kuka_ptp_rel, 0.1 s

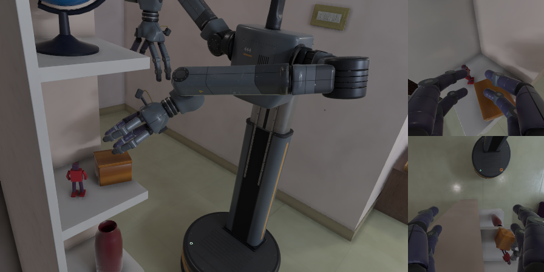R joints -9 129 19 114 -51 80 121, 476 -245 1317, 0 0 -100, 0 100 0, 151, tips 22 -87 176, 22 87 176, -22 87 176, -22 -87 176. L joints 102 37 -107 99 -132 37 -42, 755 -40 1188, 75 -39 -54, -56 -80 -22, 34, tips 22 27 176, 22 -27 176, -22 -27 176, -22 27 176. Torso joints 797. Camera 1165 645 1623, -69 -57 -45, -68 72 11

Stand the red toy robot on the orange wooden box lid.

L: PTP_REL {A1 -1.12, A2 -0.08, A3 -0.44, A4 -3.62, A5 3.51, A6 -4.62, A7 -2.06}
L: GRIP(34.7)
